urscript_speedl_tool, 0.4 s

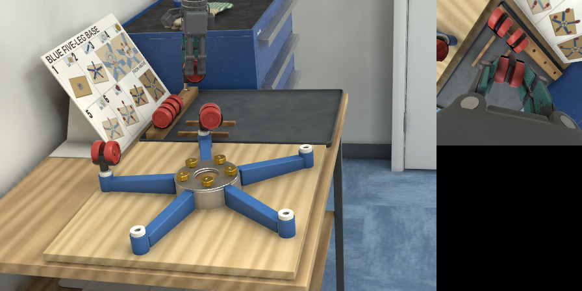R -112 482 1559, -13 99 6, -17 -8 98, 47. Base. Camera 657, -4 42 91, 99 10 0

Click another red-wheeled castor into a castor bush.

speedl(in_tool([-0.051, -0.128, -0.031, 0.22, 0.06, -1.78]), a=5)
rq_move(169)
set_base([0.000, 0.000, 0.000])
